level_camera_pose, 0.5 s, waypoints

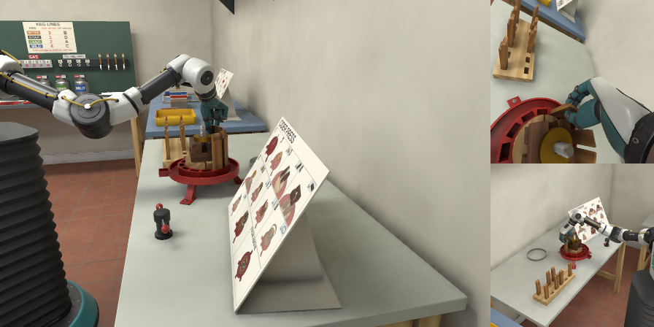R -115 282 1149, 0 100 0, 30 0 95, 10, tips 15 34 124, 24 58 125, 6 58 125, -10 42 56, -22 41 51. Base. Camera 454, 0 33 94, 100 0 0
R471571537500600500530500595010t500500500i500500500m500500500r500500500l500500500 B500500500

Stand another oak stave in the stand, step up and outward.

R471566537500600500530500595017t500495500i500504501m500504500
